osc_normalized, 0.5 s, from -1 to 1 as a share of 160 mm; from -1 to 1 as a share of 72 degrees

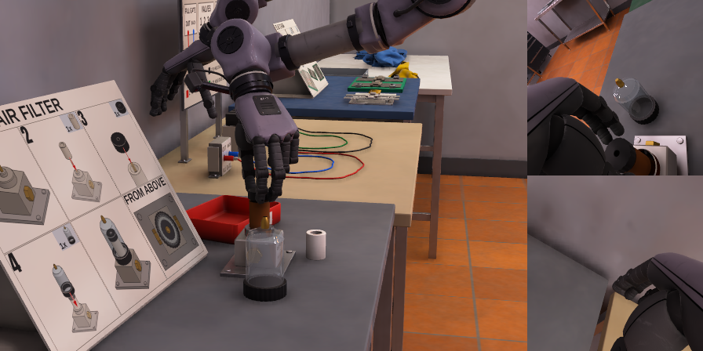R 621 45 173, 0 0 -100, 100 0 0, 96, tips 15 -12 123, 26 105 124, 5 106 125, -16 106 122, -40 102 103. L 354 359 118, 0 -1 -100, 68 -73 1, 40, tips 15 -19 124, 23 -75 126, 5 -74 125, -11 -40 65, -27 -38 58. Base. Camera -59 1464 410, 33 -91 -23, -94 -34 0

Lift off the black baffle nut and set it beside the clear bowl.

[0.000, 0.000, 0.000, 0.000, 0.000, 0.000, -1.00, 0.000, 0.000, 0.000, 0.000, 0.000, 0.000, 0.000, 0.000, 0.000, 0.000, 0.000, 0.000, 0.000, 0.000, 0.000, -0.004, -0.010, 0.000, 0.002, -0.001, -0.824, 0.16, 0.000, 0.000, 0.000, 0.000, 0.000, 0.000, 0.000, 0.000, 0.000, 0.000, 0.000, 0.000, 0.000, 0.000, 0.000, 0.000, 0.000, 0.000]
